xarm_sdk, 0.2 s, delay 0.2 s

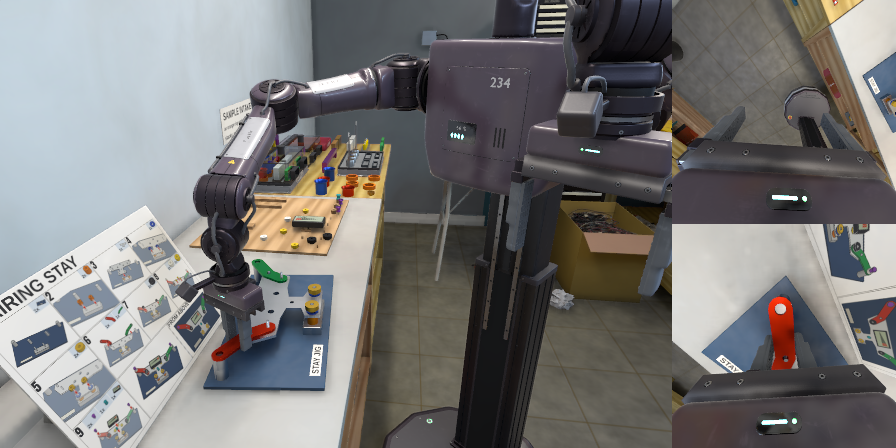R 566 -203 924, 0 1 -100, 21 -98 -1, 29. L 460 304 1247, 0 0 -100, 0 -100 0, 110. Base. Camera 880 429 1441, -62 -69 -39, -74 67 -2
right.set_servo_cartesian([565.5, -202.7, 924.1, -179.3, -0.2, 12.1])
right.set_gripper_position(223)
left.set_servo_cartesian([460.3, 304.2, 1247.2, 179.9, 0.1, 0.0])
left.set_gripper_position(850)
base.move(0.0, 0.0, 0.0)

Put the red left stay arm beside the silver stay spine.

right.set_servo_cartesian([565.6, -202.5, 923.3, -179.4, -0.2, 12.1])
right.set_gripper_position(339)
left.set_servo_cartesian([460.2, 304.2, 1247.5, 179.9, 0.1, 0.0])
base.move(0.1, 0.1, 0.0)
